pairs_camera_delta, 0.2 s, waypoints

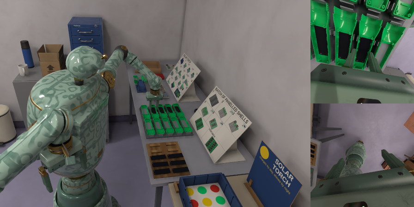R -278 230 719, -4 86 51, -64 37 -67, 110. L -11 30 1613, -6 86 51, -98 5 -19, 37. Base. Camera 895, 6 -86 -51

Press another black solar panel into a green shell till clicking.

R: position x=+0 y=+0 z=+0 rotation rx=+0.0 ry=-0.4 rz=-0.1 | L: position x=-1 y=+3 z=-1 rotation rx=+0.0 ry=+0.4 rz=+0.1 grip=-31 | base forward=+0 left=+0 turn_left=+0.0
